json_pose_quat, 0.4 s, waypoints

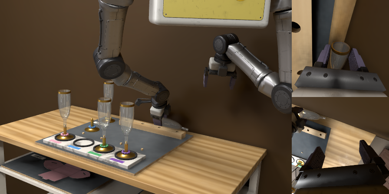R 359 -166 1115, 29 0 -96, -14 -99 -5, 94. L 548 35 906, 50 -15 -85, 72 -47 51, 52. Base. Camera -977 247 1379, 97 -9 -23, -8 -100 3
{"right": {"position": [0.359, -0.166, 1.115], "rotation": [0.012, -0.986, 0.074, -0.148], "gripper": 0.094}, "left": {"position": [0.548, 0.035, 0.906], "rotation": [0.198, 0.837, 0.475, 0.186], "gripper": 0.052}, "base": [0.000, 0.000, 0.000]}

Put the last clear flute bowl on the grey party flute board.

{"left": {"position": [0.549, 0.035, 0.903], "rotation": [0.200, 0.838, 0.473, 0.187], "gripper": 0.042}}
